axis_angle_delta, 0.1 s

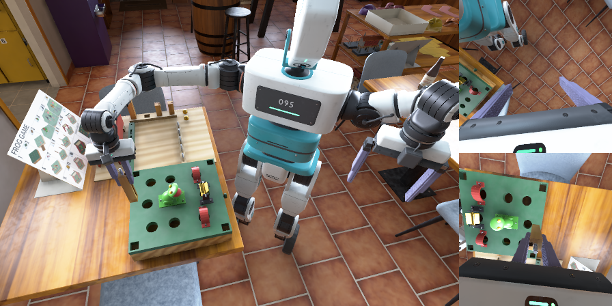R 498 -417 244, -1 0 -100, 61 -80 -1, 28. L 319 304 419, 0 0 -100, 0 100 0, 128. Base. Camera 832 104 939, -63 -27 -73, -42 91 2

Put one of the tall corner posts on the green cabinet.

right position: 4.3 3.1 -0.1; rotation: -0.16 -0.99 0.05 0.5; gripper: 0.0
left position: 0.0 0.0 0.0; rotation: -0.89 0.46 0.02 0.1
base: 0.0 0.0 0.0
